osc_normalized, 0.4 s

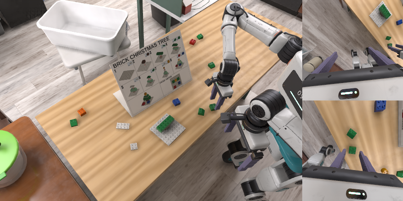R 331 -210 51, 0 0 -100, 8 -100 0, 54. L 420 132 289, 0 0 -100, 0 -100 0, 128. Base. Camera 738 399 1001, -7 -57 -82, -99 13 0

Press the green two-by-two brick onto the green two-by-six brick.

[0.009, 0.011, -0.151, -0.001, 0.000, 0.027, 0.15, 0.000, 0.000, 0.000, 0.000, 0.000, 0.000, -1.00, 0.000, 0.000, 0.000]
